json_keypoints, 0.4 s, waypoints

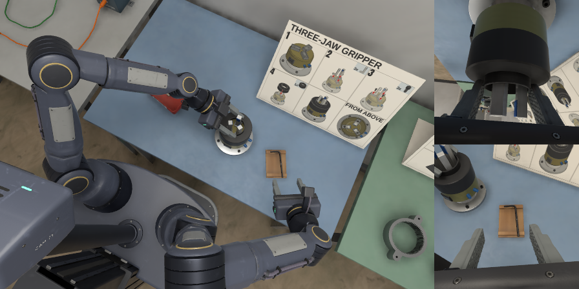R 317 -365 1053, 61 35 -71, 51 -86 1, 59. L 421 -151 1012, 7 -74 -67, 100 10 0, 59. Base. Camera 120 -241 1915, 23 12 -96, 46 -89 0
{"right": {"points": [243.7, -407.5, 1137.5, 296.9, -330.8, 1052.3, 337.2, -399.3, 1052.9]}, "left": {"points": [412.7, -62.3, 1092.6, 460.6, -146.8, 1011.9, 382.3, -154.4, 1011.7]}, "base": [0.0, 0.0, 0.000]}

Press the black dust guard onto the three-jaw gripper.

{"right": {"points": [243.4, -407.1, 1137.4, 296.6, -330.5, 1052.1, 337.0, -399.0, 1052.8]}, "left": {"points": [413.2, -62.2, 1093.0, 472.5, -145.5, 1012.1, 371.2, -155.3, 1012.1]}, "base": [0.1, 0.0, 0.000]}
